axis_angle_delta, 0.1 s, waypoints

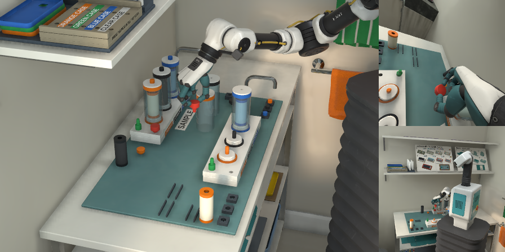R 462 -394 1001, 2 0 -100, 98 18 2, 14, tips 18 26 107, 18 65 108, 7 45 63, -10 42 56, -22 42 51. Base. Camera 1115 1077 1889, -34 -79 -51, -92 40 -1

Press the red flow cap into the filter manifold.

position: -0.1 0.0 0.0; rotation: -0.74 -0.67 0.09 0.4; gripper: 0.0; thumb: 0.0 0.7 -0.4; index: 0.1 -0.8 -0.3; middle: 0.0 0.0 0.0; ring: 0.1 0.0 0.0; little: 0.1 -0.1 0.1
base: 2.8 3.0 7.1
